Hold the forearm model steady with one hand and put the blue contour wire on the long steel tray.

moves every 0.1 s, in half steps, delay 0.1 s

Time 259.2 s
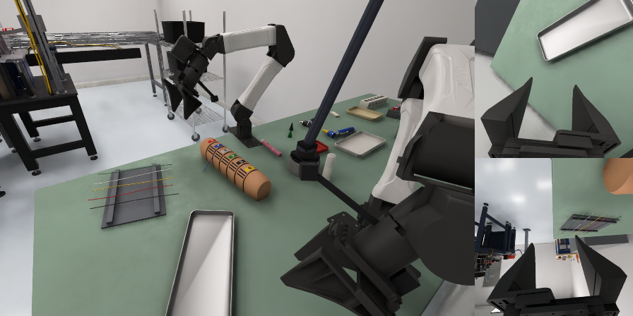C532 R450584442453577456570502429075 L522583299441581492547542578075

hold
R501500498 L498500506498506499500
R506500495501500498500 L495500516494514498500
R516500489501502496500 L489502534487532498500
R527500480502504491500 L481506558476552495500
R540500477504506488500 L477510580468572493500
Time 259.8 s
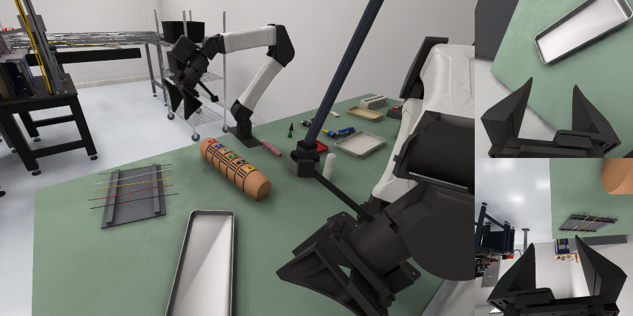C532 R452584440455577455571502430075 L519584305441581497558545568075

R549498474504508485500 L476510595459588492500
R555498476505510486500 L480510603453598492500
R558500476506512485500 L488508606451602496500
R560500477506514485500 L495508606450604497500
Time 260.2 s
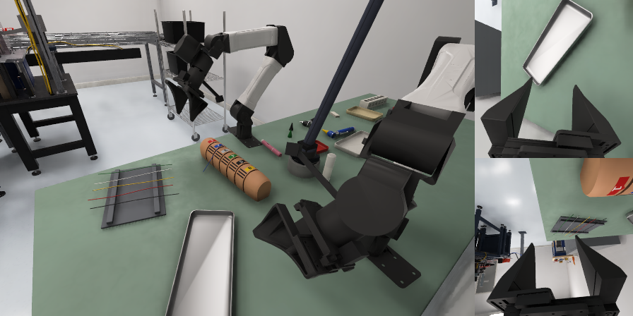C532 R459583434459580456572499431075 L515584321444582509581553524075

R560496477508516486500 L501506606450604497500
R559494482507516488500 L503504602450604500500
R558496483508516489460 L508506599450606503500
R556498485508518489460 L514510595451606506500
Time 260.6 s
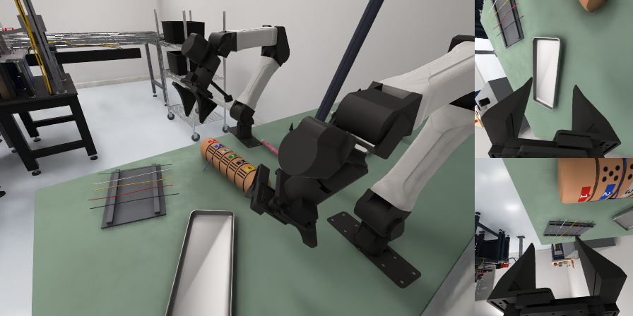C532 R467582429462582457571497430064 L513583337448584517580555475075

R556500485509518492460 L517512590451606508500
R555502486508518493480 L518512586452606511500
R554502488509518494500 L516510579453606512500
R552502487508518496500 L515510574454608515500
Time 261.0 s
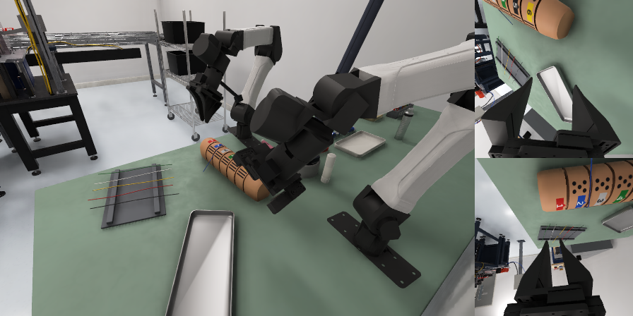C532 R477581425464585461570497429021 L515584354457586526546546424075

R551502486507518498500 L514512565454608518500
R550504487506520499500 L516516559456608519500
R548504489 L514518551456610522500
R547504488505520504500 L515518544459610524500
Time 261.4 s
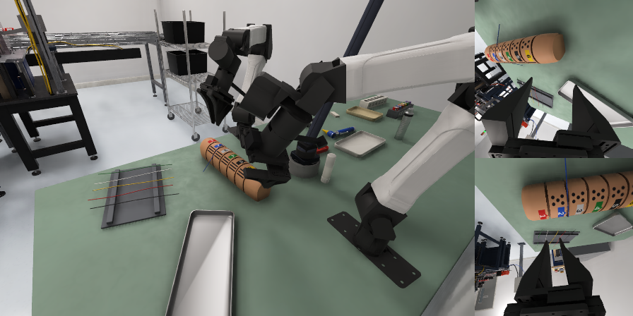C532 R484582421464586463569497428021 L517586364463588530503534406075

R545504486504520505500 L512516537461612526500
R542508484500520507500 L510518530464612528500
R535514484497520510500 L508520523466612529500
R520520483493520512500 L504522515470602527500
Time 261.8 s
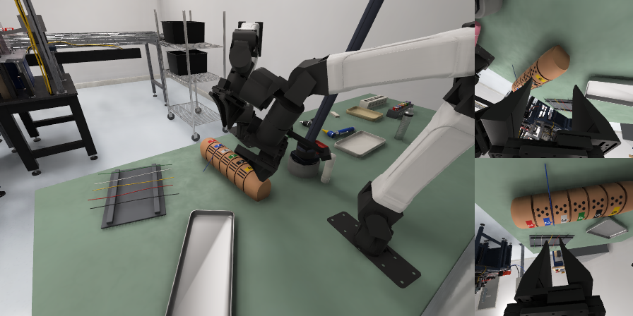C532 R493583418462585464567499426021 L520589371471590533452516414075

R505528484493518512500 L497524510475586526500
R492528481492516511500 L492526507482564521500
R484522478490512510500 L488524506488542516500
R484514478 L486516505
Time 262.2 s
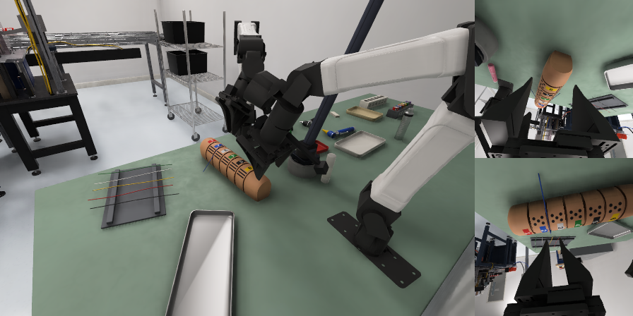C532 R494588417456583466563502422021 L522592372475591534424504435075

R489506482491506506500 L488508503497514508500
L489504502
hold
hold
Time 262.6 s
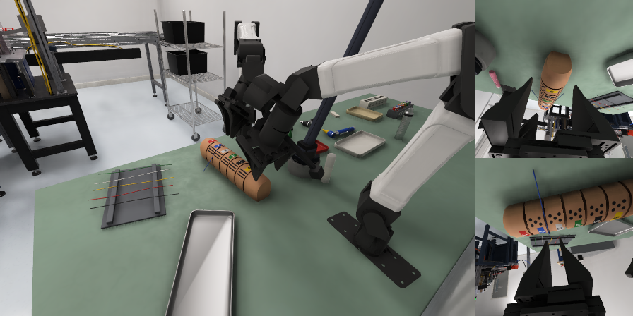C532 R493589416454582465562501421021 L520593373475591534421501439075

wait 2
R494502495 L493504502
R491504496500504500500 L489510504
R482510494501504498500 L482524507499504504500
R475516494502504497500 L476538512
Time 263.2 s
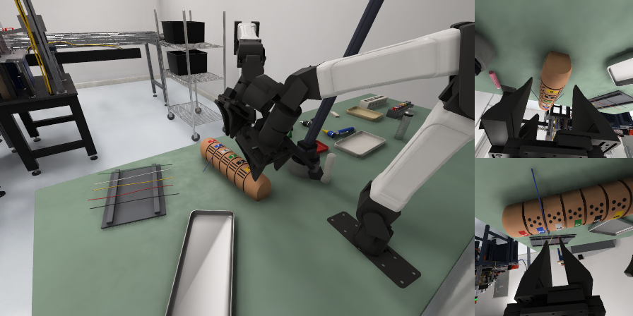C532 R492589416454582465561501420021 L520594373475591534421501439075

R470526490502502497500 L471554518
R471530486504498495500 L465560526501504508500
R476530482 L463556530
R481526478 L466546529503502510500
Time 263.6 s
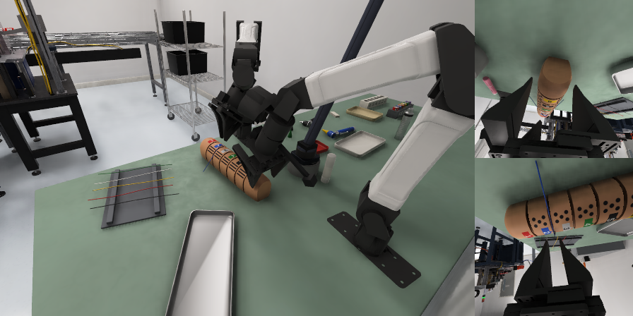C532 R488593416453583471557503418021 L519603374477592533420501440075

R488518479 L468530523
R492512481 L475516516
hold
hold
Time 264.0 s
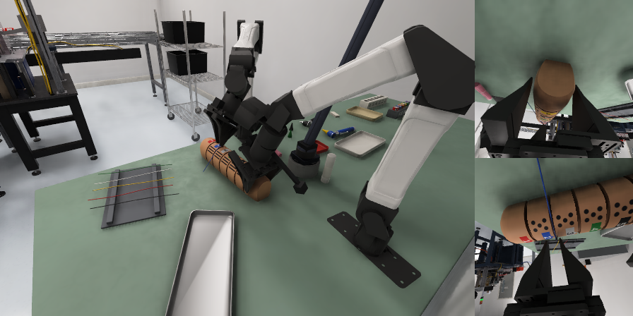C532 R485596414454584470558503419021 L515607377475591534419500441075

hold
L496502502500500503470
hold
R501502496
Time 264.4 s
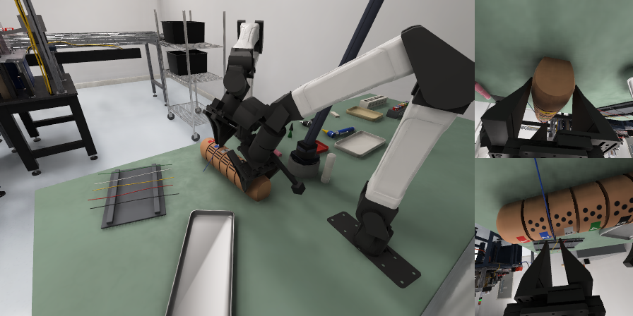C532 R485596414454584469559502419021 L515607378474590534419500441067

hold
R501502496498498499485
hold
hold
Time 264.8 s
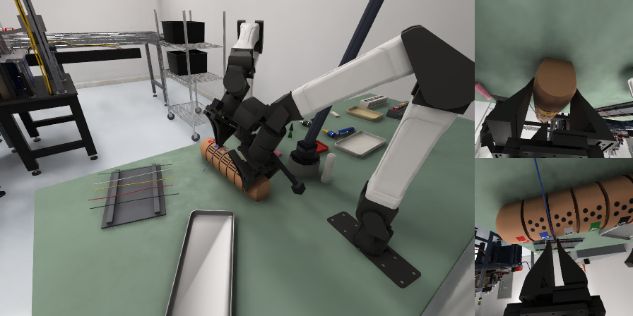C532 R485596413455584469559502419002 L515607378474590534419499441067

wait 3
R501496498
R501486498
R502464497
R501442498
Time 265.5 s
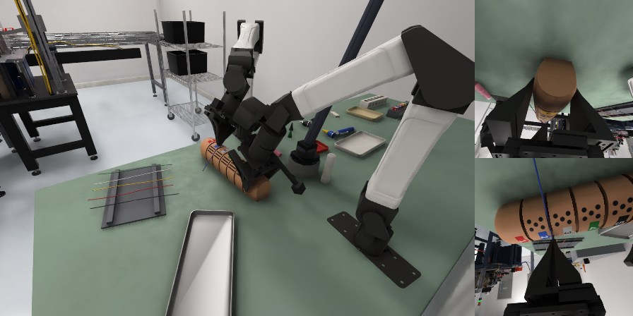C532 R485594413455583468559501419002 L515607378474590534419499441067

R497422498
R490412497
R481414488
R474422475
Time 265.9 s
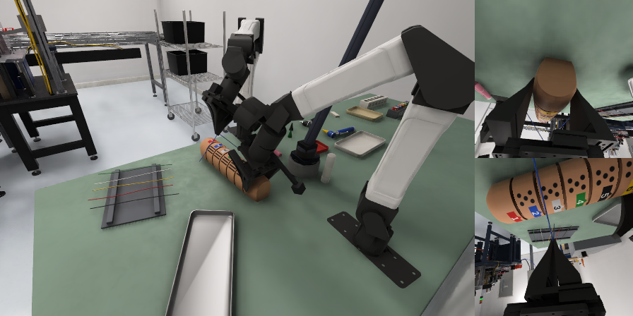C532 R483580409453581465558498418002 L515607378474590534419499441067

R466440455508492493500
R465458434506484489500
R466474412499474482500
R472486397492464477500
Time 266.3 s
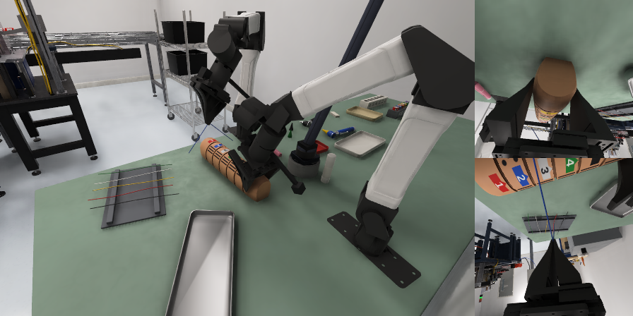C532 R476572400456583466559498419002 L515607378474590534419499441067

R478494383486456472500
R483500372480452470500
R488504366477448468500
R492508367474448468500
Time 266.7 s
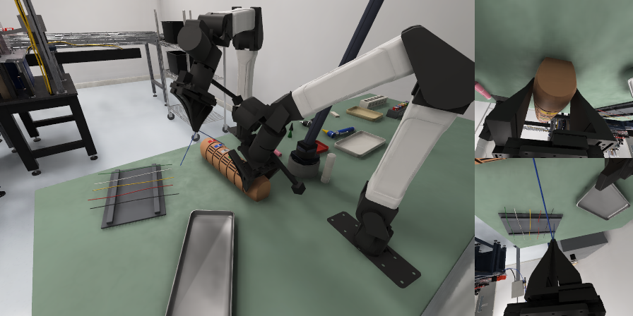C532 R471572382477587456572484432002 L515607378474590534419499441067

R496512365472448467500
R499514364472448467500
R505518364472448467500
R511520366472448467500
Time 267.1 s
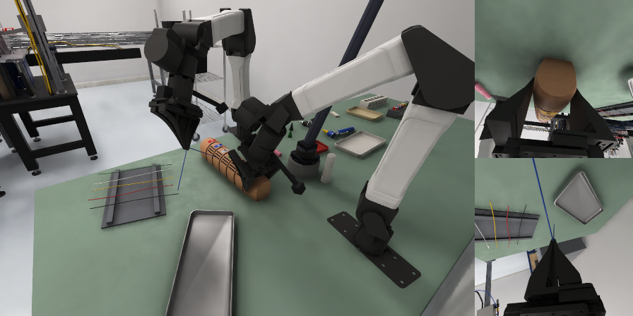C532 R469576362500583445580467451002 L515607378474590534419499441067

R522526371474450465500
R532528377474450465500
R544530385475452464500
R554530395476452465500
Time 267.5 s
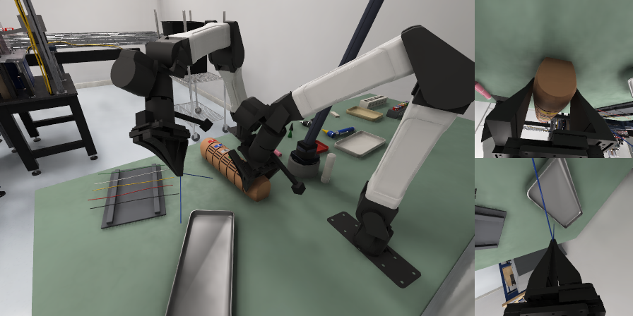C532 R471581343525575438583450473002 L515607378474590534419499441067

R563532410479454464500
R568530423482458467500
R564528448486466472500
R553524470491474478500
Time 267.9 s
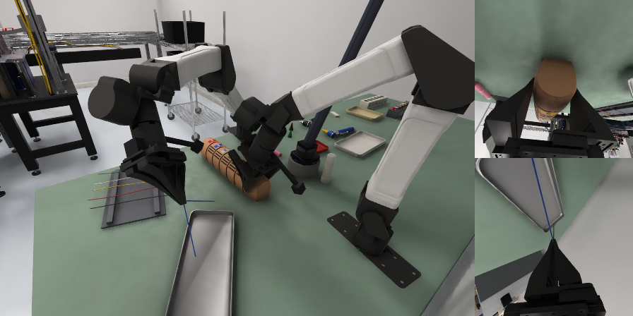C532 R477586330543566438579440491002 L515607378474590534419499441067

R538514489495482484500
hold
hold
hold
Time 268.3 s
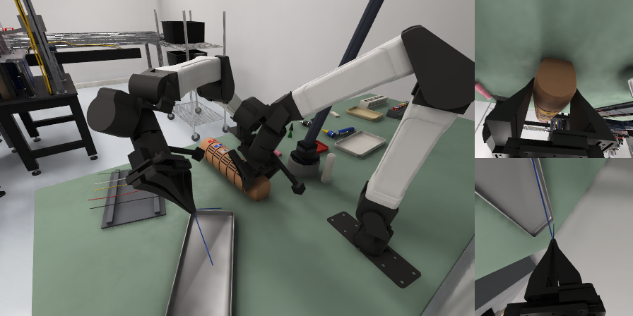C532 R482589329551562441576435496002 L515607378474590534419499441067

hold
hold
hold
R502496497
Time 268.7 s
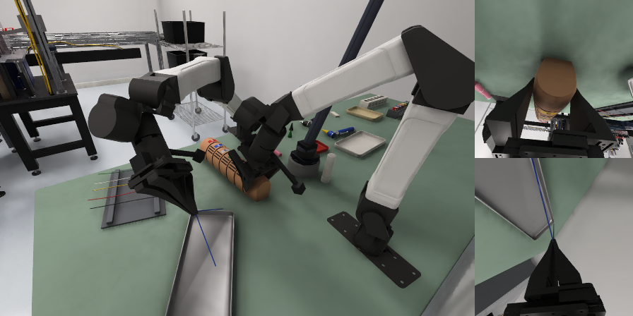C532 R482588329551562441575434497002 L515607378474590534419499441067

hold
hold
hold
hold
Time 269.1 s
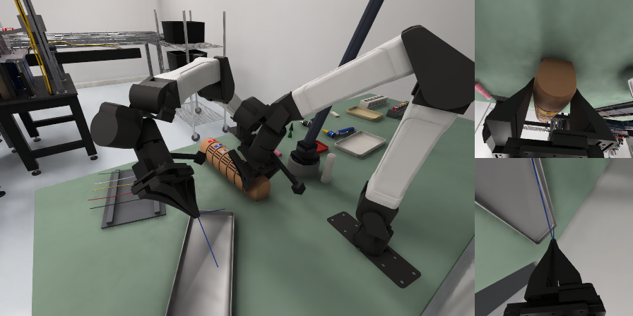C532 R482588329551562441575434497002 L515607378474590534419499441067

hold
hold
hold
R501498496495498496500
R498502496496500492500
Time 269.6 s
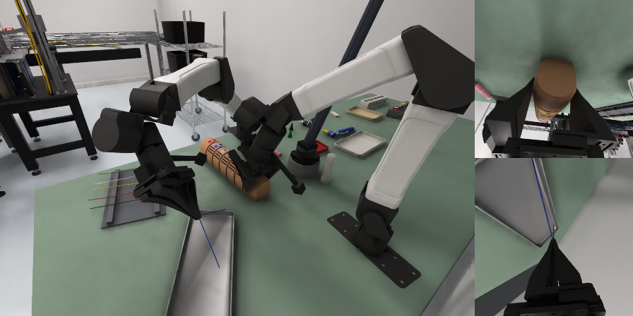C532 R482589329552562441575434497002 L515607378474590534419499441067

R496508495495500484500
R493516492495504474500
R487524490494506465500
R486530489494508458500
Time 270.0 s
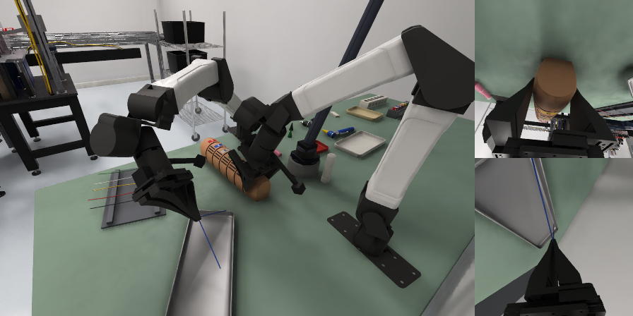C532 R480591330555557439570428496002 L515607378474590534419499441067

R487528488492508457500
R489524484490506460500
R494520485488504466500
R496518485489504474500
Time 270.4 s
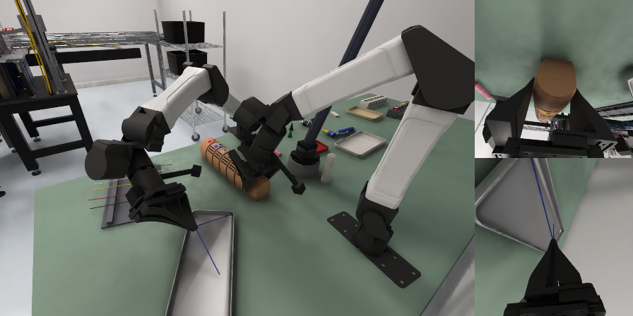C532 R478597329562546437555417493002 L515607378474590534419499441067

R498518489490502483500
R500518490
R500514490
R499510492
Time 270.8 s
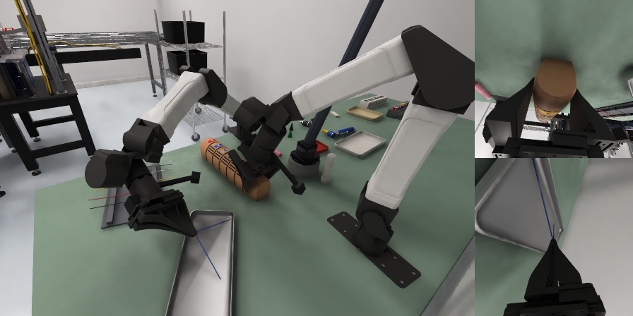C532 R478601329564541435550413494002 L515607378474590534419499441067

hold
hold
R501502498
hold
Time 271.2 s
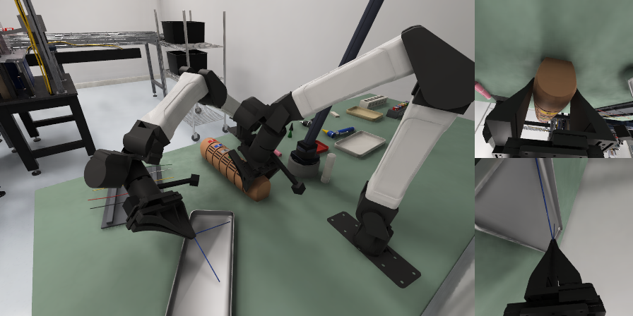C532 R478601328564540434550413496002 L515607378474590534419499441067

hold
hold
R501500498498500496511
hold
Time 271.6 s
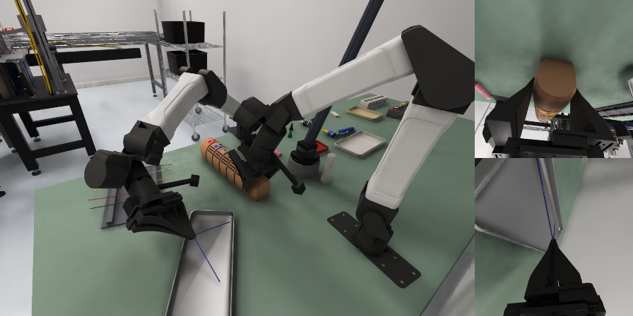C532 R478601328564540434550413496013 L515607378474590534419499441067

hold
hold
R500496500498498499500
R500498500499498502500
R500498500500498507500
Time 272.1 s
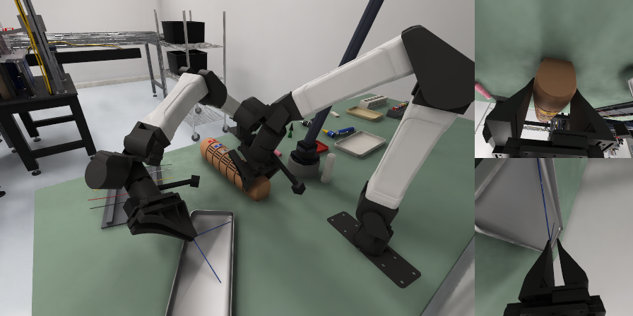C532 R478601328564540434550413496013 L515607378474590534419499441067

R500504503500498517500
R498508503502500531500
R493508502502500541500
R487504500501500548500 L494502501499500502510
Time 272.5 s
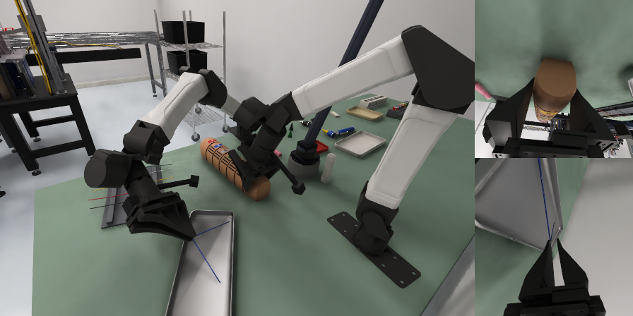C532 R479601328561544434557418497013 L515607378474590534419499441067

R475498504502502544500
R462490507504502538500 L496500499
R458470516506506532500 L496494499
R460452527511508528500 L498486496
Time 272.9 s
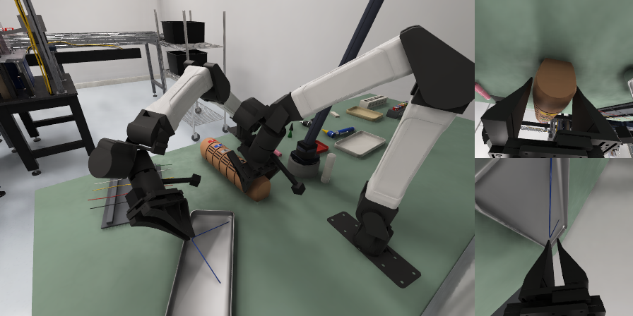C532 R476600327552553433570428497013 L515608378474590534419499441075

R470440540517516530500 L503468490
R477434548522520534540 L512450481
R485438554525524536540 L522432471
R485446554528526536540 L530422463
